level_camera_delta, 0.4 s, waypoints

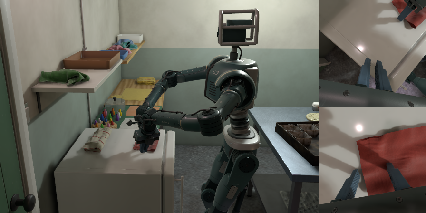R -85 759 1558, 0 100 0, 10 0 100, 58. L -77 660 1333, -18 91 36, 90 0 44, 11. Base. Camera 773, 0 32 95, 100 0 0

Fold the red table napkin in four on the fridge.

R500504502499500499495 L500500500500500500500 B500500500
